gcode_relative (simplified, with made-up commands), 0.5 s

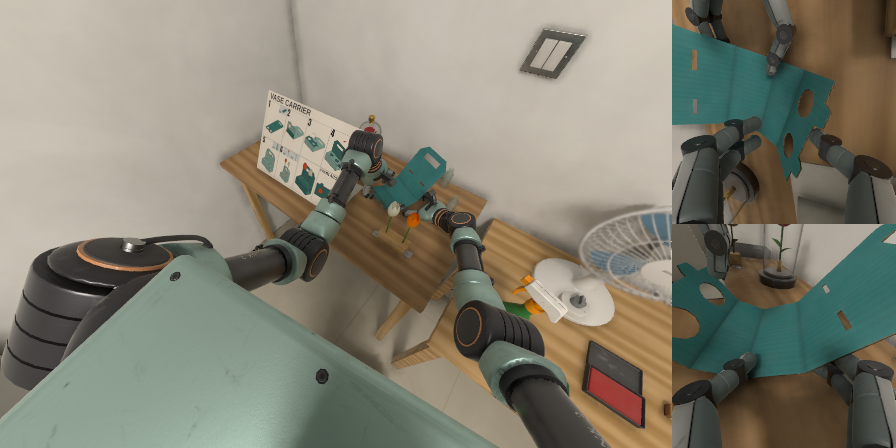R 734 62 22, 58 69 -44, 81 -55 19, 60, tips 0 -39 145, 12 39 147, -12 37 146. L 681 173 77, 38 -16 -91, -84 34 -41, 52, tips 0 37 146, 12 -33 147, -12 -33 147. Base. Head 29 54. Camera 118 36 638, 51 28 -81, 48 -88 0

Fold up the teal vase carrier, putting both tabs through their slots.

T1 G91 G1 X0.0 Y0.0 Z0.0 A0.0 B0.0 C0.0 S60.9
T2 G91 G1 X-8.9 Y2.3 Z3.9 A-0.6 B-2.0 C0.0 S48.5
T2 M100 (thumb) 0.0 0.2 -1.2
